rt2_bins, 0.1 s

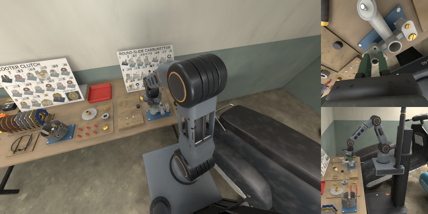R 432 65 92, 0 0 -100, -54 -84 0, 20. Base. Head -17 54. Camera 10 145 650, 57 -17 -80, -29 -96 0

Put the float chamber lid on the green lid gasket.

0 128 128 128 128 128 128 160 128 128 128 128 128
